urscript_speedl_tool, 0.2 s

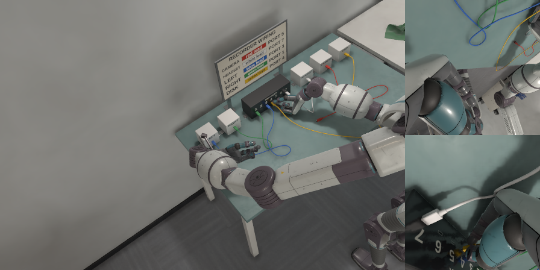R 106 1516 1306, -91 16 37, 2 93 -36, 0, tips 19 48 153, 24 71 156, 9 56 79. L -30 1344 929, 91 -41 3, -41 -91 -6, 11, tips 21 -36 153, 23 -80 155, 9 -54 93. Base. Camera 1560, -15 79 60, 98 19 0

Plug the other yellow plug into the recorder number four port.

speedl(in_tool([-0.004, 0.005, -0.006, 0.00, 0.00, 0.00]), a=5) # right
rq_move(255) # right
set_thumb([-0.005, -0.016, 0.004]) # right
set_index([-0.003, 0.016, 0.008]) # right
set_middle([0.000, 0.000, 0.005]) # right
speedl(in_tool([0.000, 0.000, 0.000, 0.00, 0.00, 0.00]), a=5) # left
rq_move(232) # left
set_thumb([0.000, 0.000, 0.000]) # left
set_index([0.000, 0.000, 0.000]) # left
set_middle([0.000, 0.000, 0.000]) # left
set_base([0.000, 0.000, 0.00])
